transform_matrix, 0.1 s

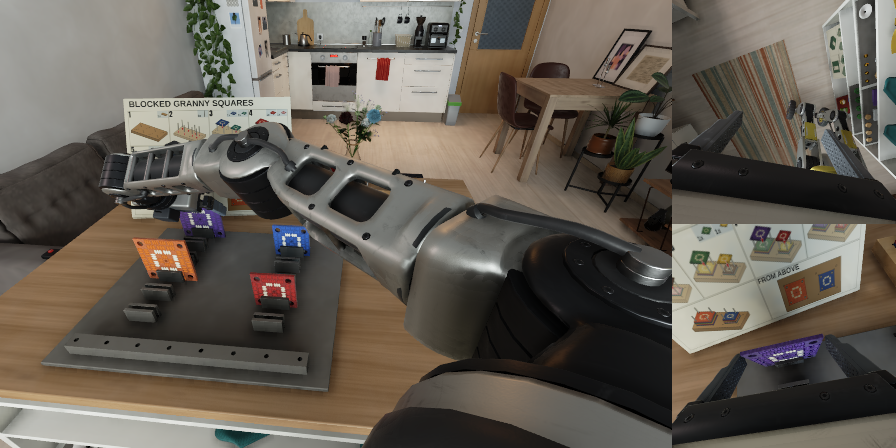R 693 -360 88, 36 -61 -71, -86 -51 0, 110. L 290 330 241, 0 0 -100, 0 -100 0, 110. Base. Head -53 34. Camera 93 -71 448, 49 -66 -56, -80 -60 0
right matrix: 0.360 -0.861 0.360 0.693 -0.607 -0.509 -0.611 -0.360 0.709 0.002 -0.706 0.088; gripper: 0.110
left matrix: 1.000 0.001 0.001 0.290 0.001 -1.000 0.000 0.330 0.001 0.000 -1.000 0.241; gripper: 0.110
base: 0.000 0.000 0.000
head: -0.932 0.596

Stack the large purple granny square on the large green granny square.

right matrix: 0.356 -0.864 0.355 0.693 -0.610 -0.503 -0.613 -0.361 0.708 0.002 -0.706 0.088; gripper: 0.071
head: -0.930 0.595
